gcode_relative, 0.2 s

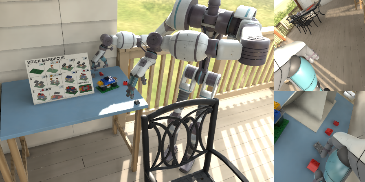R 233 -750 828, -20 14 -97, 83 -50 -24, 25, tips 24 26 133, 25 90 135, 9 54 93. L 682 -127 1126, 0 0 -100, -100 0 0, 119, tips 21 14 152, 30 -130 154, 6 -130 154. Base. Camera 1585 393 1803, -72 -42 -56, -54 84 7

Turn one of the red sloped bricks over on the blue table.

T1 G91 G1 X0.6 Y0.7 Z-0.2 A-2.1 B-0.7 C-5.5 S25.9
